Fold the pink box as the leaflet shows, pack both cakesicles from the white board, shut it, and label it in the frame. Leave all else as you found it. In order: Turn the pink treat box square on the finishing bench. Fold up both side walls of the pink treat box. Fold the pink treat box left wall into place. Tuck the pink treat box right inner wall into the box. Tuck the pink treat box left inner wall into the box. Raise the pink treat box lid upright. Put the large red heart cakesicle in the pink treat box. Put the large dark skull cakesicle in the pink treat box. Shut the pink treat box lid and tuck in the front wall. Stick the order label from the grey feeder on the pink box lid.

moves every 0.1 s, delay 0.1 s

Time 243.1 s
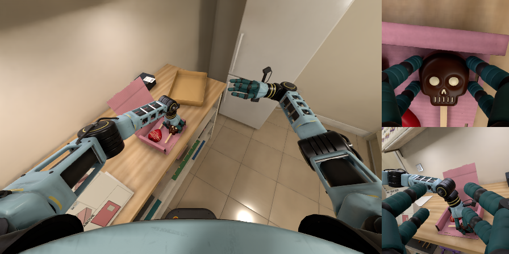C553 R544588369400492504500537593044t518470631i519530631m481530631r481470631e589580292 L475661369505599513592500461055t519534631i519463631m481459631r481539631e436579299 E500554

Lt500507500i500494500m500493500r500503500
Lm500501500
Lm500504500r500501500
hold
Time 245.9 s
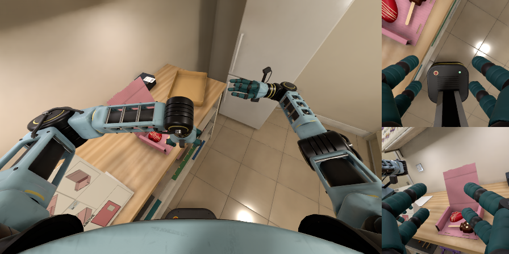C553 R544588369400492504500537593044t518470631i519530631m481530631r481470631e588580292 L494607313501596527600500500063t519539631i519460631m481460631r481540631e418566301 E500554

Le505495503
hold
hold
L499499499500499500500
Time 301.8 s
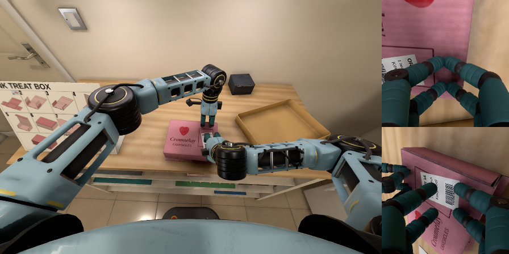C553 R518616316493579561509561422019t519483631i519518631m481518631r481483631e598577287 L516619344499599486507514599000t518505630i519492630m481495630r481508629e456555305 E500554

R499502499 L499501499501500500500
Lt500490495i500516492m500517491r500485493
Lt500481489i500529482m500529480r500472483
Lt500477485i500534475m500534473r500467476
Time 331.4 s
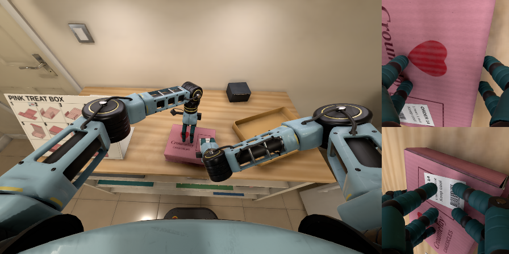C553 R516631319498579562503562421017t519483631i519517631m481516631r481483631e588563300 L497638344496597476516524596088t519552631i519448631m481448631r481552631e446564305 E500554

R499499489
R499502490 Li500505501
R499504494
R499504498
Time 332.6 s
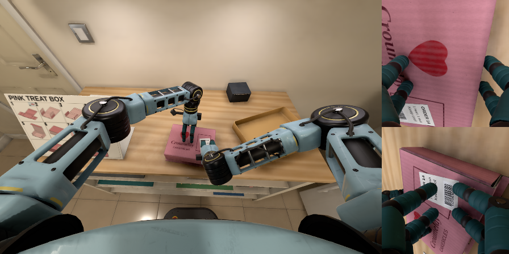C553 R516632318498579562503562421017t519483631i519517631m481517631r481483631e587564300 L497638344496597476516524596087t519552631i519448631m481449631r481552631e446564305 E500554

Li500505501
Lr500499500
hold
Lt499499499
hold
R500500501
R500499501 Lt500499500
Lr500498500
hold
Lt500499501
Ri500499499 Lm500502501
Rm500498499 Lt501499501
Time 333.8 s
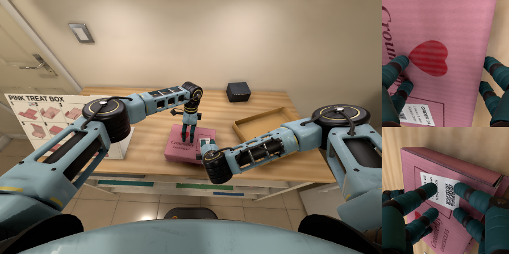C553 R516631318498579562503562421017t519483631i519517631m481518631r481483631e588563300 L497638344496597476516524596087t519551631i519448631m481448631r481552631e446564305 E500554

Ri500498499m500497499
Ri500499500
R500499500
hold
Rm500496499
Rm500497500
R499500499m500500501 Li500506502
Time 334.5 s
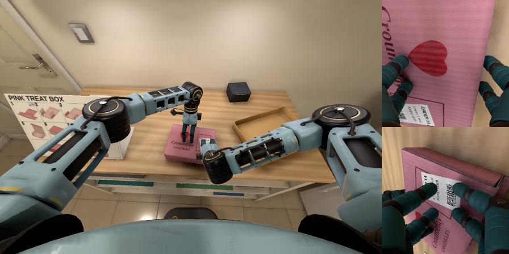C553 R516631318498579562503562421017t519483631i519516631m481516631r481483631e588563300 L497638344496597476516524596087t519551631i519448631m481448631r481551631e446564305 E500554

Lt499500500
Rm500502500
R500499498
R500498495498500500500 Lt500500499m500503501
R500499493
R499501494497500500500
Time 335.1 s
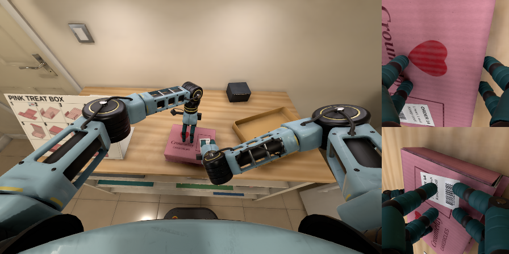C553 R516631316498580560503560420017t519483631i519516631m481517631r481483631e588563300 L497638344496597476516524596087t518552631i519448631m481448631r481551631e446564305 E500554

R499503496
R499503498
R500503500
R500502503 Lt500500501r500499501
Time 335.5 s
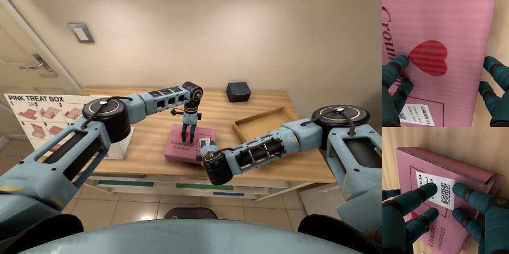C553 R516632316498581559503559419017t519483631i519516631m481517631r481483631e588564300 L497638344496597476516524596087t518552630i519448631m481448631r481551631e446564305 E500554

R500501505
R499501506 Li500506501
R499501505i500501501 L499508498
R499501505m500501501 L499508497i500506501
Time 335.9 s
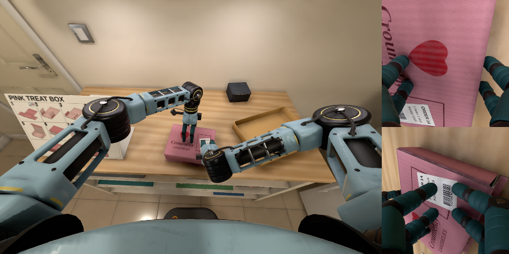C553 R516632318498581559503559419016t519483631i519516631m481516630r481483631e588563300 L497638344496597477516524596087t518552631i519449631m481449631r481552632e446564305 E500554

R500501505i500502501 Li500505501m500503501
R500502506 Lt500496501i500507501m500507501r500493501
R500502507m500501501 L500509498t500492501i500511501m500511501r500489501
R500503508 L500509498i500510501
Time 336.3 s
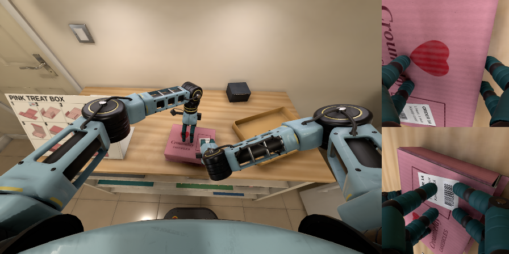C553 R516632319498581558503559419018t519483631i519517631m481517631r481483631e588563301 L497638345496597477516524596086t518552631i519450631m481450631r481553632e446564306 E500554

R500503509 Lm500510501
Re499496502 L500510498t500493500i500508501m500509501r500490501
Lt500494500m500508501r500491501
Li500506501m500507501r500492501
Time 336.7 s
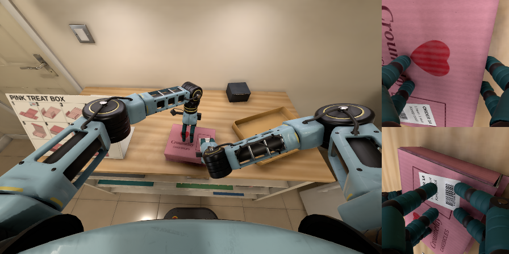C553 R516632320498581558503558419019t519483631i519519631m481519631r481483631e588562301 L497638345496597477516524596086t518552631i519450631m481451631r481553631e446565306 E500554

Ri500498500m500498500 Lt500496501i500504501m500505501r500494501
Rm500497500 Lt500497501i500503501m500503501r500495501
Lt500498501i500501501m500501501r500497501
R500502507i500497500 Lt500498500r500497500
R500501507m500496500 Lt500497500i500502501m500502501r500495500
R500500507 Lt500495501i500505501m500505501r500493501
Ri500496500m500495500 Li500504501m500504501r500494501
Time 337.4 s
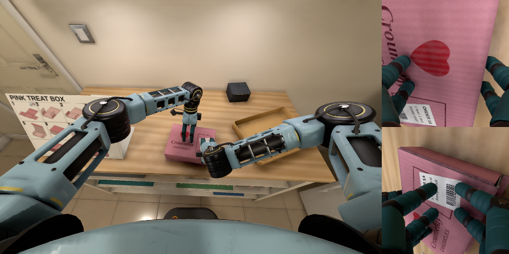C553 R516631319498582558503558418021t519483631i519520632m481520632r481483631e588561301 L497638345496597476516524596086t518553631i519450631m481450631r481553631e446565306 E500554

Ri500495500m500494500 Lt500497501i500502501m500503501r500495501
Ri500493499m500493499 Lm500502501r500496501
Rm500492499 Lt500497500
Ri500492498m500491498 Lt500496500i500503501m500504501r500494501
Ri500491498 Lt500495500i500505501m500505501r500493501
R500501506m500490498 Lt500496501i500504501m500504501r500494501
Ri500490497m500489497 Lt500497501i500503501m500503501r500496501
Lt500498501i500502501m500502501
R500500507i500489497m500488497 Lt500498500i500501501m500501501r500497500
Lt500497500i500502501m500503501r500496500
Ri500489496m500487496 Lt500495500i500505501m500505501r500493500
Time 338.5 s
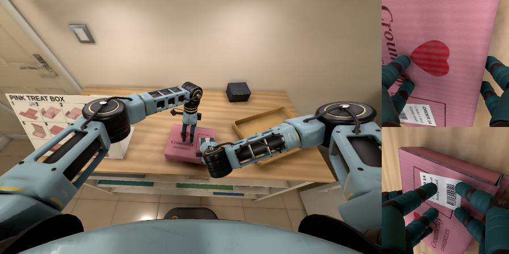C553 R516631319498582558503558418020t519483631i519519632m481520632r481483631e588561301 L497638345496597477516524596087t518553631i519450631m481450631r481553631e446565306 E500554

Ri500497499 Lt500496501i500504501m500504501r500494501
R499501504i500504501m500485495 Lt500498501i500502501m500503501r500496501
R500499500i500506502m500484495 Lm500502501r500497501
R500498496503501500500m500483495 Lt500498500i500501501m500501501r500498501
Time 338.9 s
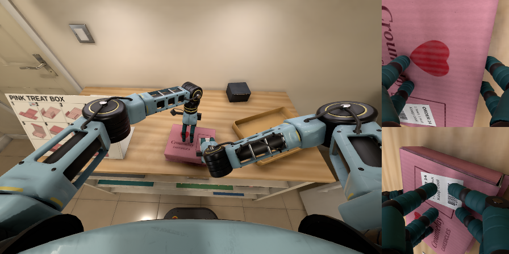C553 R516631319497581558504558419015t519483631i519514630m481520632r481483631e588561301 L497638344496597477516524596087t518553631i519449631m481450631r481553631e446564306 E500554

R500498492504501500500m500485496 Lt500497500i500503501m500503501r500496501
R499500487504501500500m500503501 Lt500496500i500506501m500506501r500494500
R499503489i500501500m500509503 Li500506501r500495500
R499505494m500509503 L499508497m500506501r500496500
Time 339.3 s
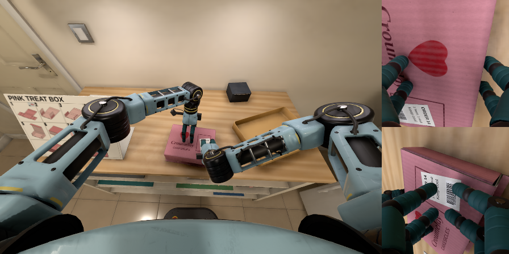C553 R516631316498579561503561421017t519483631i519516631m481511630r481483631e587563300 L497638344496597476516524596087t518551631i519449630m481449630r481552631e446564305 E500554

R499504500 Lt500498500i500504501m500504501r500497500
R500502504501500500500 Li500503501
R499501506m500502500 Lm500503501r500498500
R500501506502500500500 Lt500499500i500503501
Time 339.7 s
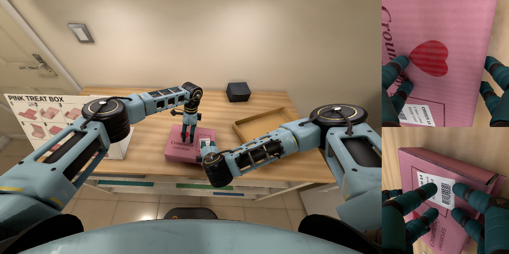C553 R516632316498579562503562422017t519483631i519516631m481516631r481483631e587563300 L497638344496597476516524596087t518552631i519448630m481449630r481552631e446564305 E500554

R499501505503500500500 Li500502501m500502501
R499501504505500500500 L499508497
R499501504506500500500 L499508496
R499502505507500500500 Lr500498501
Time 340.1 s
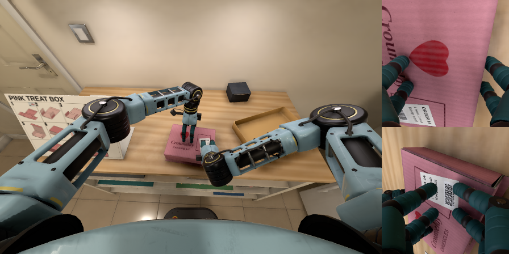C553 R516632318498576564503564424018t519483631i519517631m481517631r481483631e586564301 L497638344496597476516524596087t518552631i519449630m481450630r481553631e446564306 E500554

R499502506506500500500
R499503507506500500500
R499504508506501500500 L499509497
R499504509506501500500m500498500
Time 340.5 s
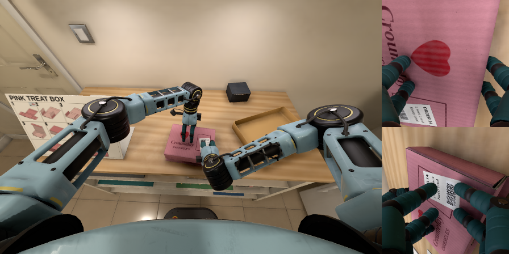C553 R516632319497573569503569427019t519483631i519518631m481519631r481483631e585565301 L497638344496597476516524596087t518554630i519451631m481451630r481555631e446565306 E500554

Rm500497501 L499509497
Ri500497501
Rm500496501
hold
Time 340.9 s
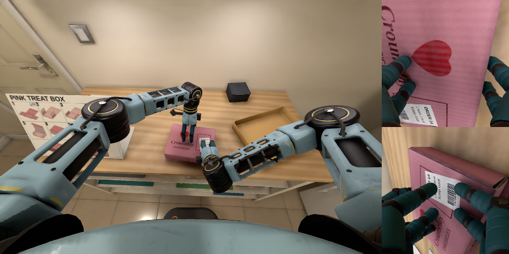C553 R516631319497571570503570429019t519483631i519518631m481518631r481483631e585565302 L497638344496597476516524596087t518555630i519451631m481452631r481556631e446565307 E500554

hold
R499502510i500496500m500496500
R499500510m500495500
R499499510
Ri500495499
Ri500493498m500492499
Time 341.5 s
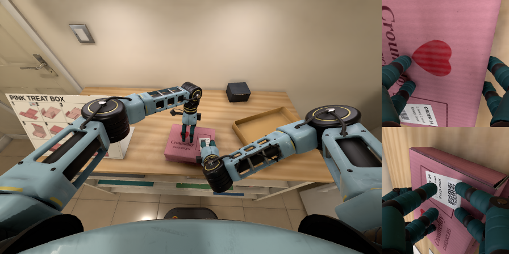C553 R516631319497571570503570429021t519483631i519520632m481521632r481483631e585565302 L497638344496597476516524596087t518555630i519451631m481452631r481556631e445565306 E500554

Ri500492498m500491499
Ri500491498m500490499
Ri500490497m500489498
Rm500488498
R499500508i500489497m500487497
Ri500489496m500487497
Ri500488496m500486496
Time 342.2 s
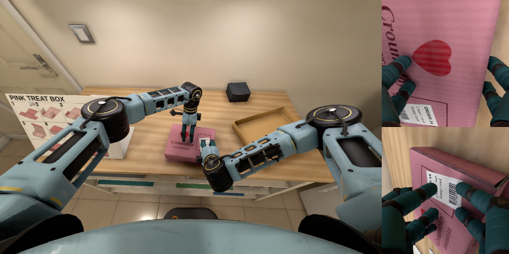C553 R516631319497571570503570429019t519483631i519519632m481521632r481483631e586564301 L497638344496597476516524596087t519555630i519451631m481452631r481555631e445564306 E500554

Ri500498499m500484496
Ri500505501
Ri500506502m500482495
Rm500481495
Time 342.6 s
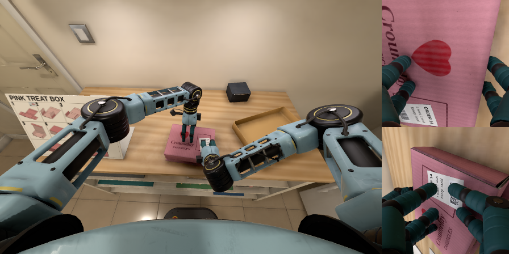C553 R516630319497571570503571429014t519483631i519513630m481522633r481483631e586564301 L497638344496597476516524596087t519554630i519451631m481452630r481555631e445564306 E500554

R499500507m500480494
R499499507m500479493
R499498507i500501500
Rm500477492
Rm500476492
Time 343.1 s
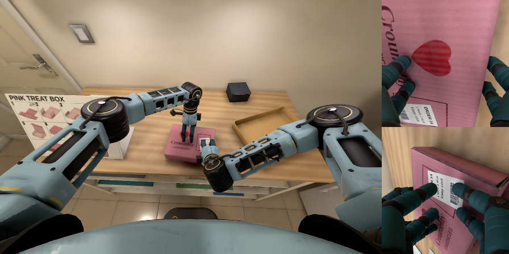C553 R516630319497571570504570429017t519483631i519516631m481522633r481483631e586564301 L497638344496597476516524596087t519554630i519451631m481452630r481555631e445564306 E500554

Rm500475491
Rm500474491
Rm500474490
Rm500473489
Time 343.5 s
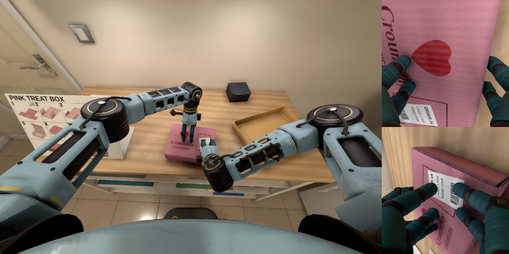C553 R516630319497571570504570429017t519483631i519517631m481522632r481483631e586564301 L497638344496597476516524596087t519554630i519451631m481452630r481555631e445564306 E500554

R499498507m500472489
R499496507m500472489
R499496508
hold
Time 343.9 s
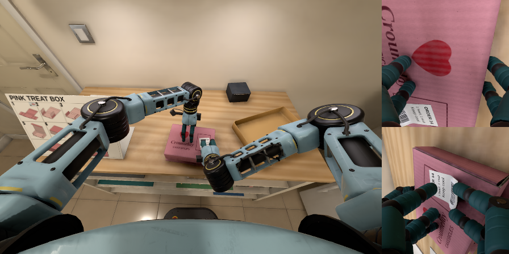C553 R516629319497570571503571430017t519483631i519516630m481500624r481483631e586564301 L497638344496597476516524596087t519554630i519451631m481451630r481555631e445564306 E500554

Ri500501501m500507504
Rm500518508
Ri500502502m500519508
Rm500513504
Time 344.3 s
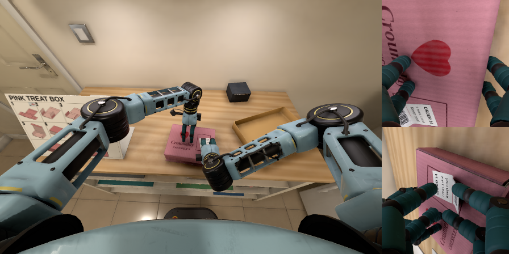C553 R516628320498570571502571430016t519483631i519516630m481510629r481483631e585564301 L497638344496597476516524596087t519554630i519451631m481451630r481555631e445564306 E500554

R500501502i500502503m500507502
R500502495m500504501
R500504488i500502503m500504501
R500508489i500502502m500504501
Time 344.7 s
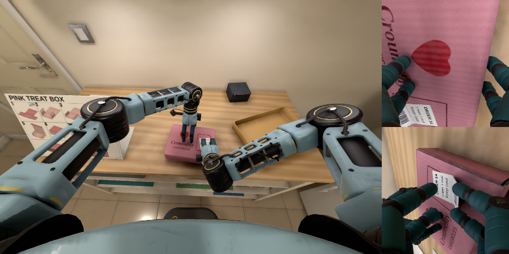C553 R516629318498570572502572430018t519483631i519517632m481515631r481483631e585565301 L497638344496597476516524596088t519554630i519450631m481451630r481555631e445564305 E500554

R499509493m500502501 L500509496
R499507500i500499499
R499504504
R500502505m500499500
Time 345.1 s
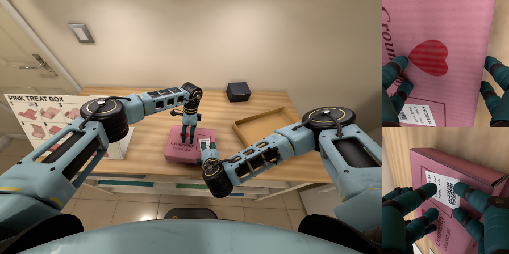C553 R516631317498569572502572431018t519483631i519517632m481517631r481483631e584566301 L497638343496597476516524596088t518552631i519448630m481449630r481553631e445564305 E500554

Ri500499499
hold
R499500500
Rm500501500
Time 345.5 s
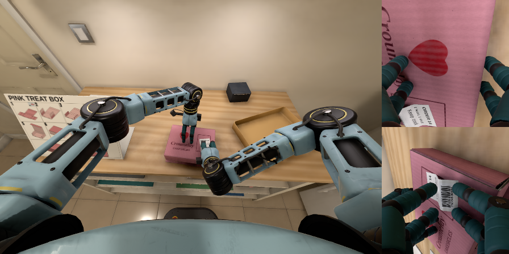C553 R516632318498569572502572431017t519483631i519516631m481516631r481483631e585566300 L497638343496597476516524596088t518552631i519448630m481449630r481553631e445564305 E500554

Ri500501500
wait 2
Rm500502500
R500501500
R499501501
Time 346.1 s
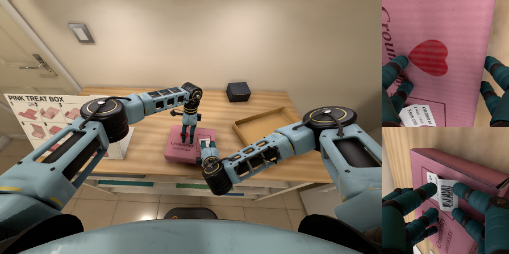C553 R516632318498569572502572431017t519483631i519516631m481516631r481483631e585566300 L497638343496597476516524596088t518552631i519448630m481449630r481553631e445564305 E500554

R499501502
R499500503
R499500503
R499500503
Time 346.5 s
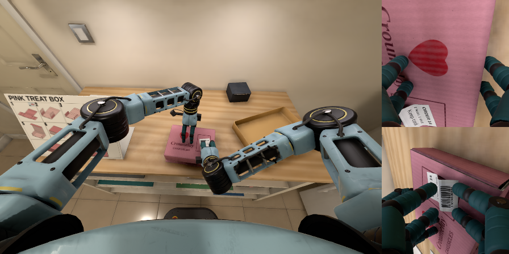C553 R516632319498570572502572430017t519483631i519516631m481516631r481483631e585566300 L497638343496597476516524596088t518552631i519448630m481449630r481553631e445564305 E500554

R499501502i500501501 L500507498
R499501502m500502501 L500500501
L501491506
Ri500502501 L500478509504500499500
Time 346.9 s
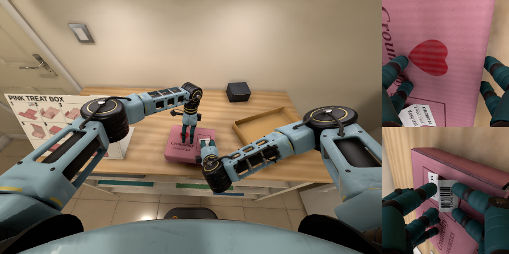C553 R516632320498570572502572430016t519483631i519516631m481516630r481483631e585566301 L497637344496597477516523596087t518551631i519448631m481449631r481552631e445564305 E500554

R499500500 L500467510504502499500t500497501i500506501m500506501r500495500
Ri500503501 L500467507503513496500t500488501i500519500m500519500r500481500
Rm500503501 L501472504502526494500t500495500i500504500m500504500r500497500
L504481499500535492500t500497499i500503499m500502499r500497499
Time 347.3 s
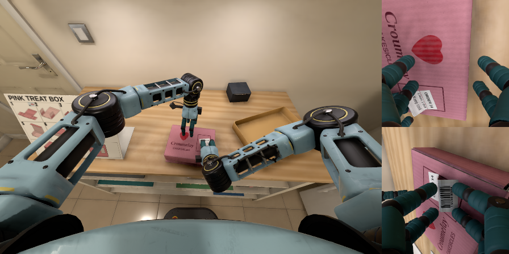C553 R516632320498570572502572430017t519483631i519516631m481516631r481483631e585565300 L497627347497598481529519594067t518543632i519460632m481461632r481541632e443559306 E500554

L507487494500539492500t500495499i500508499m500507499r500492499
Rm500503501 L511492488499539491500t500485499i500523497m500523497r500476497
Ri500503500 L513494485500539491500t500499500i500498500m500498500r500501500
L513496484500536492500r500508500
